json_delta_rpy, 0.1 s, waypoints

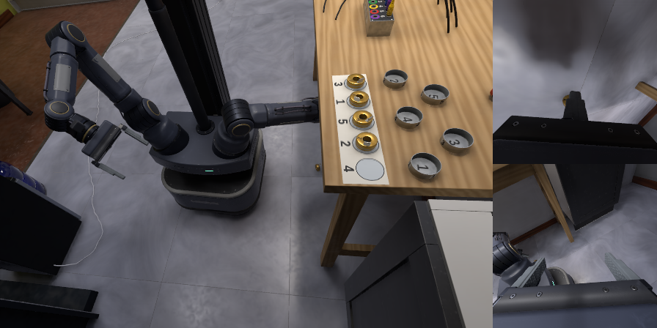R 351 -42 699, 18 78 -60, 93 -34 -17, 110. L -151 599 89, 53 -12 -84, 83 24 50, 0. Camera 725 459 1284, -53 -22 -82, -17 97 -15

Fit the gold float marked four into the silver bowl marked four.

{"right": {"position": {"x": 0.5, "y": 0.2, "z": -0.1}, "rotation": {"roll": 0.1, "pitch": 0.0, "yaw": 0.0}}, "left": {"position": {"x": 2.6, "y": -29.1, "z": 12.2}, "rotation": {"roll": -12.1, "pitch": -0.8, "yaw": 0.8}}}
